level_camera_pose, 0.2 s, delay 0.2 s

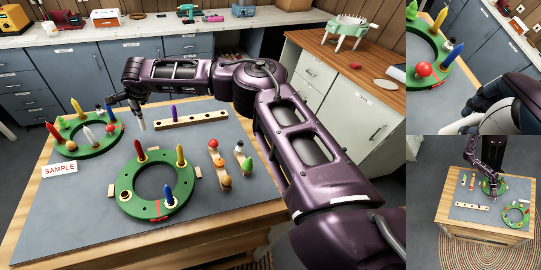R -205 392 472, 0 100 1, -52 -1 86, 10, tips 13 28 105, 20 49 105, 5 52 105, -8 34 48, -18 35 43. Base. Head -20 46. Camera 1401, 0 72 69, 100 0 0
R449598368500600501448499586010t500500500i500500500m500500500r500500500l500500500 B500500500 E500500

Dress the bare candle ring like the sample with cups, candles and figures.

R443596343500600500429500570000t501514495i499494498m500491496r500501499l500500499
